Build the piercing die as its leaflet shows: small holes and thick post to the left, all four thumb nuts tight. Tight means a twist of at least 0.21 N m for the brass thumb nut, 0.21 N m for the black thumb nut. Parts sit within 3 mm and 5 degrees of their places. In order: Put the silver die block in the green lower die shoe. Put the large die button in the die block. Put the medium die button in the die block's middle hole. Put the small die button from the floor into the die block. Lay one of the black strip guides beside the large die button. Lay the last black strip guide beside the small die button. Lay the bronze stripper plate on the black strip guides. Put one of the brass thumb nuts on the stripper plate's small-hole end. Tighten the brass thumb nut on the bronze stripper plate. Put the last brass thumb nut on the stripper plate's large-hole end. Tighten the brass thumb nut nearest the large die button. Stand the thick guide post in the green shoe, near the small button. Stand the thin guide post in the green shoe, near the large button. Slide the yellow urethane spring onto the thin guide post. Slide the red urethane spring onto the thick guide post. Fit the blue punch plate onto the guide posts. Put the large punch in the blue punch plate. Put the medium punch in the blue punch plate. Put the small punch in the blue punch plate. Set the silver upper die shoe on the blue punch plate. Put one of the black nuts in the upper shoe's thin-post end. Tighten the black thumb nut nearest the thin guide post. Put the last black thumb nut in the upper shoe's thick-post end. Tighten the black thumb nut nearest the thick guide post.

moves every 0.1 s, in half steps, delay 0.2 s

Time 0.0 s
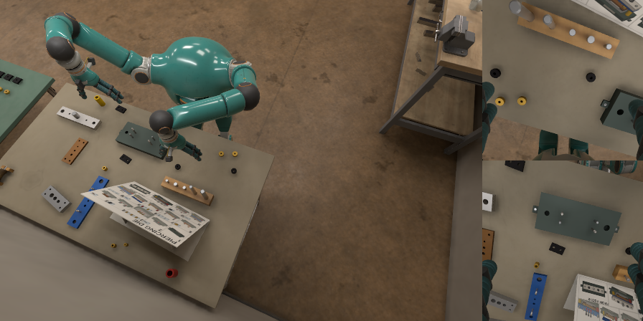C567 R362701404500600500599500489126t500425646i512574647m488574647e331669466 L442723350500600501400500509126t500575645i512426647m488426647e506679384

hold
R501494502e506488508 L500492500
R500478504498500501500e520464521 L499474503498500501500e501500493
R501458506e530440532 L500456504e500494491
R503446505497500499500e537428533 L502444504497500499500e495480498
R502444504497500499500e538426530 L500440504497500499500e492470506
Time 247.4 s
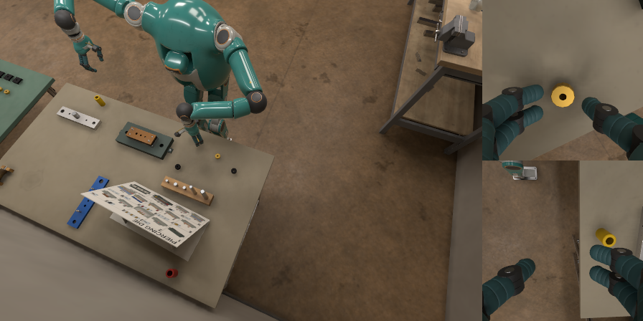C567 R322733481500600499462499408053t500464645i512534646m488534646e307675555 L443777398501600500445500583037t500528646i512473646m488473646e516718408

L500510500500402500500
L500514500500414500500
L500516500500432500500
L500518500500462500500
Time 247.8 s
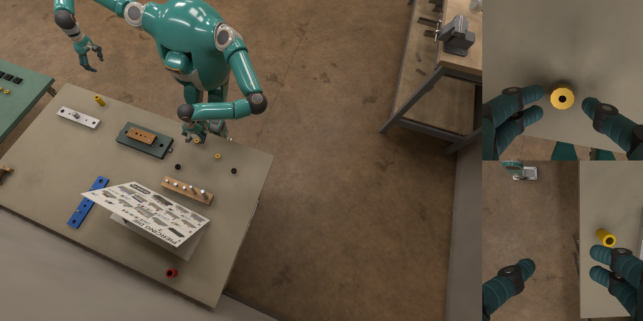C567 R322733481500600499462499408053t500464645i512534646m488534646e307675555 L443779398500600501401500510037t500528646i512473646m488473646e517721408

L500516500500488500500
hold
hold
hold
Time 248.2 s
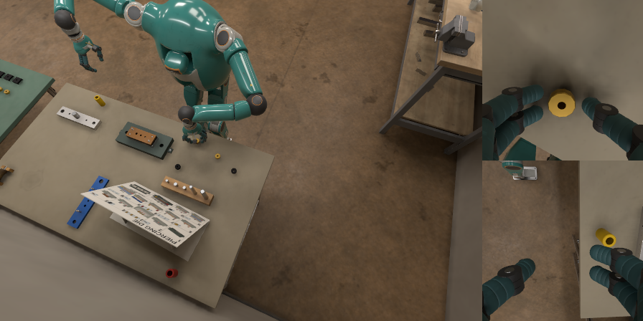C567 R322733481500600499462499408053t500464645i512534646m488534646e308675555 L443783398500600501402500478037t500528646i512473646m488473646e517724409

Lt500494500i500505500m500505500
hold
Lt500494500
Lt500494500i500505500m500505500
Lt500494500i500504500m500505500
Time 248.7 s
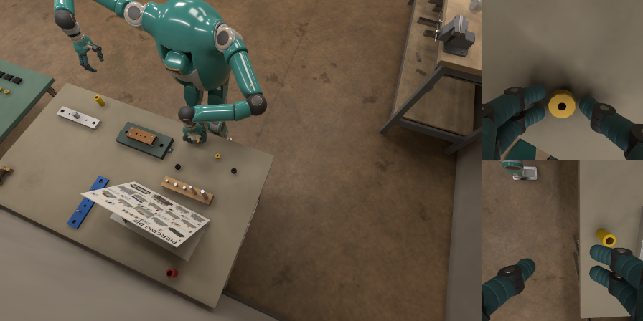C567 R322733481500600499462499408053t500464645i512534646m488534646e307675555 L443783398500600501402500479033t500525646i512475646m488475646e517724409

Lt500494500i500504500m500505500
Lt500497500i500505500m500505500
Lt500500499m500499500
Lt500496498i500501499m500502499
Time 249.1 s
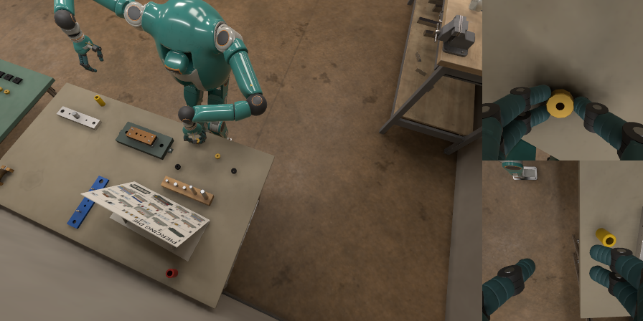C567 R322733481500600499462499408053t500464645i512534646m488534646e307675555 L443783398500600501402500479020t500518646i512481647m488481647e517724409

Lt500492497i500503498m500505498
Lt500493498i500501499m500504499
Li500503499
Lm500504499
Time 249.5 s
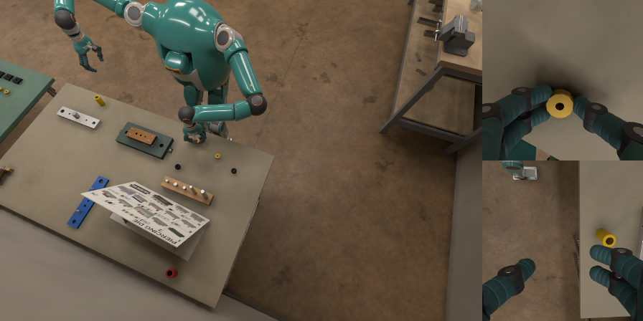C567 R322733481500600499462499408053t500464645i512534646m488534646e307675555 L443783398500600501402500479019t500517645i512482646m488481647e517724409

hold
hold
L500496500
L497492497
L484486492
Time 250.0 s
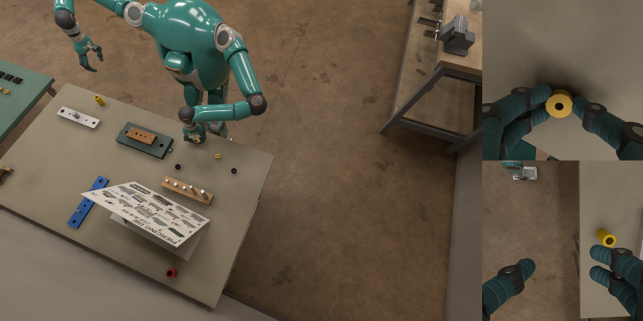C567 R322733481500600499462499408053t500464645i512534646m488534646e307675555 L443783398500600501402500479019t500517645i512481646m488481647e517724409

L471484486
L478490489
hold
hold
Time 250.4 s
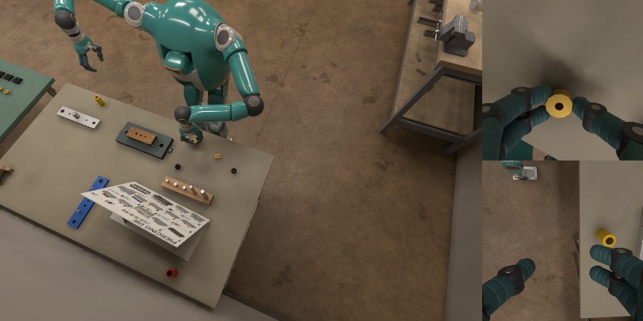C567 R322733481500600499462499408053t500464645i512534646m488534646e308675555 L439780396500600501402500479019t500517645i512481646m488481647e513724408

L500492500
L497482499500498500500
L488472498500486500500
L480466498502470499500
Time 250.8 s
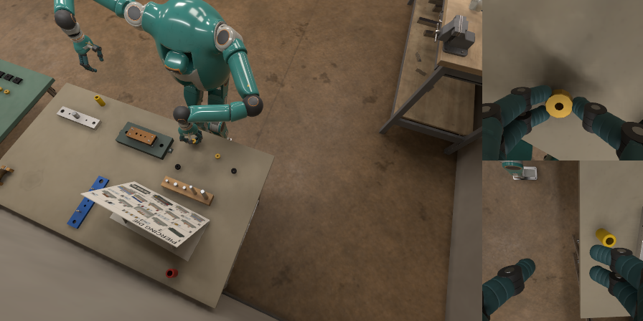C567 R322733481500600499462499408053t500464645i512534646m488534646e308675555 L439779396500600501402500478019t500517645i512481646m488481647e512723407

L466462497502448499500
L455464495500430500500
L448468495500422500500i500504499m500505498
L448472495500420500500m500506498
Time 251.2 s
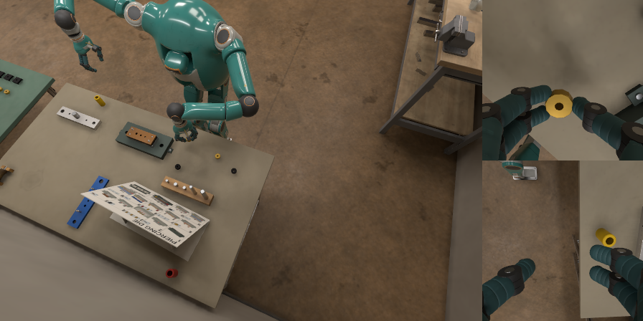C567 R322733481500600499462499408053t500464645i512534646m488534646e307675555 L433771395500600501413500451019t500517645i512481646m488481647e508721405

L449476497500422500500t500494498i500505499
L449478497501422502500e449486493
L448480495501422502500e453470491
L448480495500422500500m500506498e452472494
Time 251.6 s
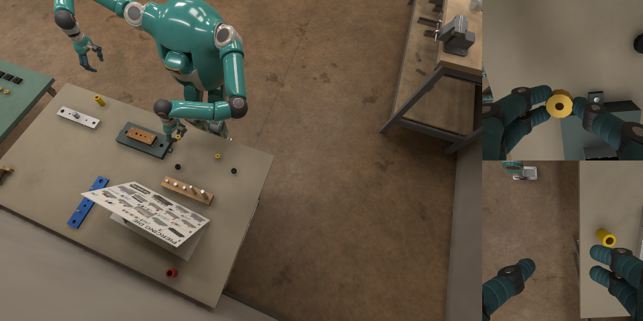C567 R322733481500600499462499408053t500464645i512534646m488534646e307675555 L422766394499600501456500410018t500517645i512482646m488481646e496720403

L449484497500420500500
L448484495500422500500
L450486495501422502500
L450486495501420502500
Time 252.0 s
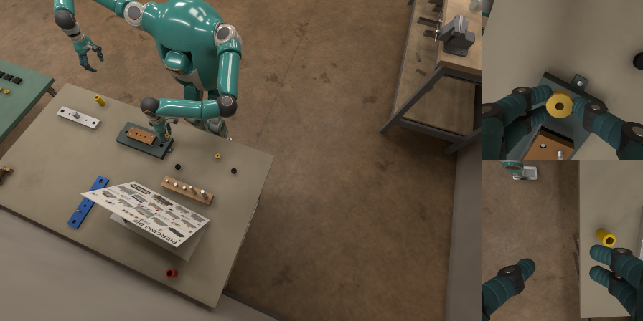C567 R322733481500600499462499408053t500464645i512534646m488534646e307675555 L412762393499600500507500400018t500517646i512482646m488481646e485716402

L449490497500420500500
L449492497500422500500
L448496495500422500500
L450498495500424500500
